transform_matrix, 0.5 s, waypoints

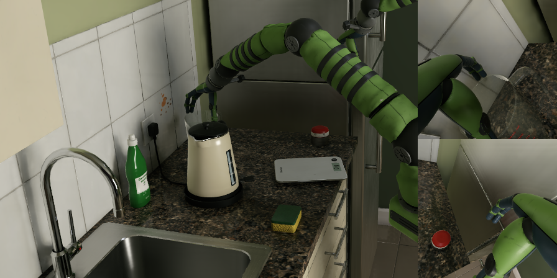R 638 33 274, 0 0 -100, 100 0 0, 118, tips 15 -28 141, 23 110 144, 6 110 144. L 832 500 135, 10 20 -97, -97 -21 -14, 118, tips 15 38 135, 23 -119 139, 6 -119 138. Camera -968 1178 835, 86 -33 -37, -39 -92 -8
right matrix: 0.000 1.000 -0.002 0.638 1.000 0.000 -0.002 0.033 -0.002 -0.002 -1.000 0.274; gripper: 0.118; thumb: 0.015 -0.028 0.141; index: 0.023 0.110 0.144; middle: 0.006 0.110 0.144
left matrix: 0.236 -0.967 0.095 0.832 -0.956 -0.213 0.202 0.500 -0.175 -0.138 -0.975 0.135; gripper: 0.118; thumb: 0.015 0.038 0.135; index: 0.023 -0.119 0.139; middle: 0.006 -0.119 0.138

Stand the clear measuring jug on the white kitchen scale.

right matrix: 0.000 1.000 -0.001 0.638 1.000 0.000 -0.001 0.032 -0.001 -0.001 -1.000 0.273
left matrix: 0.236 -0.967 0.096 0.832 -0.956 -0.214 0.202 0.501 -0.175 -0.139 -0.975 0.126; thumb: 0.015 0.040 0.134; index: 0.023 -0.109 0.144; middle: 0.006 -0.110 0.144
